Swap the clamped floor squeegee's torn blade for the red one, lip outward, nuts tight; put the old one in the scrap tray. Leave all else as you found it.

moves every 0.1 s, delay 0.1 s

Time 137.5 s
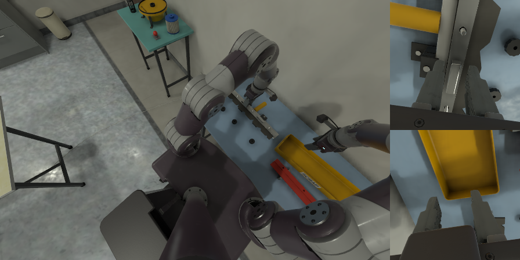C568 R633643298516598515420521443042e584541255 L574662364500600500419500442030e534557332

L498507499
hold
hold
hold
L500499500500501500470
hold
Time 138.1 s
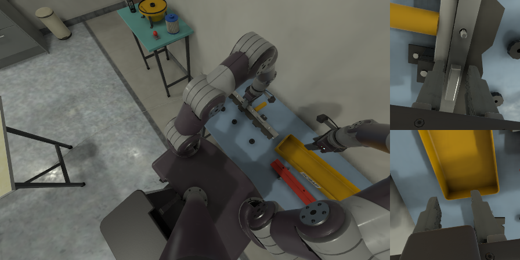C568 R633643298516598515420521443042e584541255 L574665364500600500419500442030e535559333

L499499499
L499499499
L499495499
L499489499
L500484500
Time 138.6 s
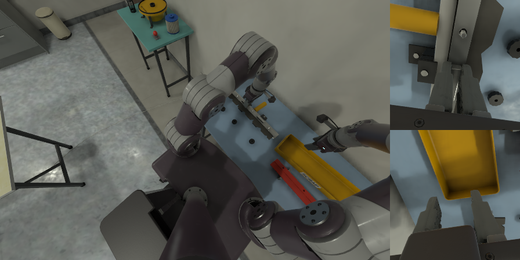C568 R633643298516598514420521443042e584541255 L574664364500600500418499443012e534559332

L499482499
L494479501
L487477503
R494500504500501500520 L474482506
R486501512 L460492511
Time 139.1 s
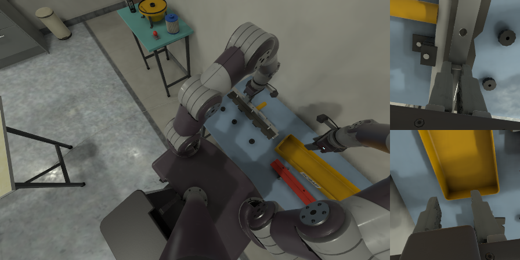C568 R633643298516598514420521443042e584541255 L570654365500600500418500443012e530553330

R477502521499500500500 L452501514
R469504530 L449503514
R464505535 L449503514
R462505536500500501500 L449503514
R461504536499500501500 L450502514
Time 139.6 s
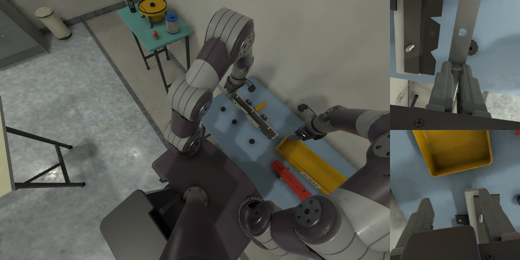C568 R619645313516598513420520444062e580543262 L544655372500600499418500443012e517547332

R460504535 L451502512
R460505534500500501500 L459502510
R460504534500500501500 L470501508
R460504534 L482500504
R460504533500500501500 L493500501
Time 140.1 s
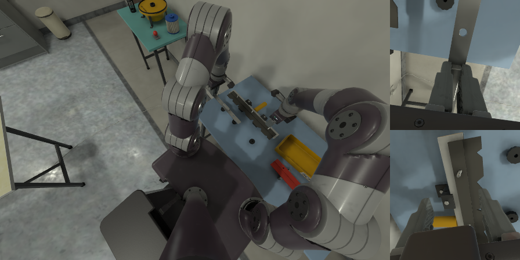C568 R597648332515598511420519443062e571547274 L523656377500600499418500443012e506545336

R463506531500500502500 L499499499
R468511527
R478516520500500501500
R491518511
R499515504
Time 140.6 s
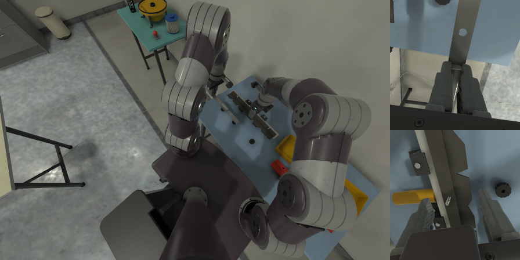C568 R581654346514599509419517443062e563555285 L523656377500600500418500443012e505545336

R501507500
hold
hold
hold
hold
R501499498
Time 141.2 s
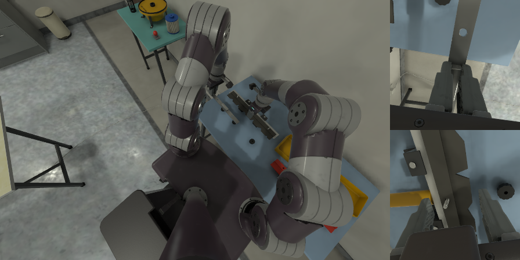C568 R581657347514599510419517443062e563558287 L523656378500600500418500443012e505545336

hold
hold
hold
R502507499
R504516500
R504518501
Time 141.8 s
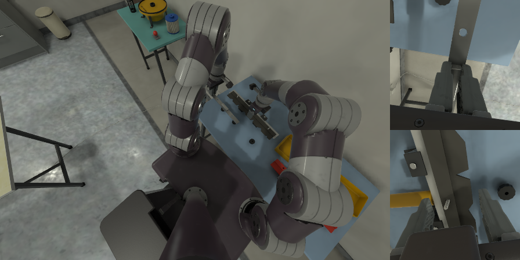C568 R582659347514599510419517443062e564559288 L523656378500600500418500443012e505545336

R502516501
R501514500
R501512499
R501506499
hold
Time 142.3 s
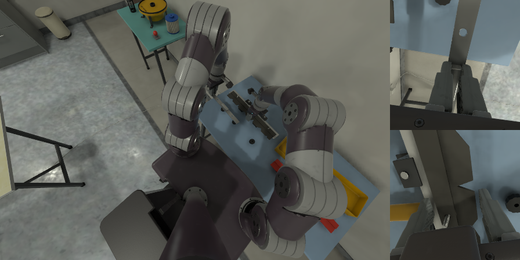C568 R583668348513599509419516443062e565565291 L523656377500600500418500443012e505545336

R501500499
R500500499500501500500
hold
hold
R500500498500500500478
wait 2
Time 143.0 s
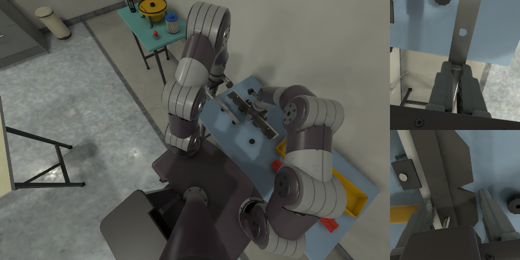C568 R583668348514599510419517444062e565565291 L523656378500600500418500443012e505545336

hold
hold
hold
R500498499
R500492499
R500485499
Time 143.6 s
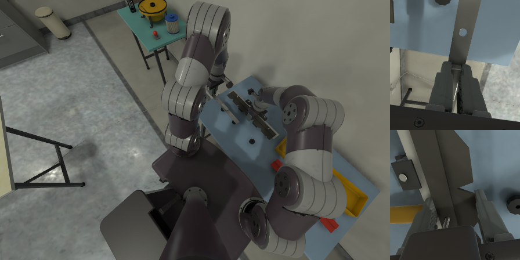C568 R583668348514599509419517444052e565565291 L523656378500600500418500443012e505545336

R500481499
R500478499
R501473498
R503469496
R514476485500499500500
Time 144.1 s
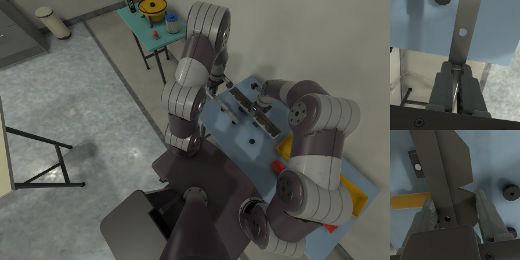C568 R583658347514599510419517444052e565559288 L523656377500600499418500443012e505545336

R526486472
R534494464500499500500
R537498462500499500500
R537500461500499499500
R537500461500498499500
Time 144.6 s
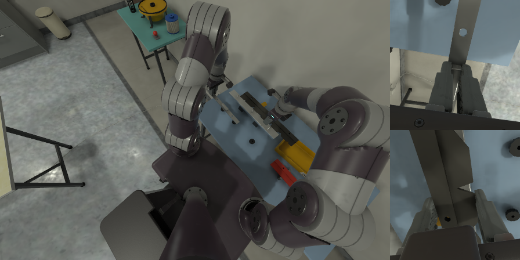C568 R599651332513599511420517442052e571551277 L522656378500600499418500443012e505545336

R538500460
R538501460500499499500
R538501461500499499500
R538501460500499499500
R538501461500499499500
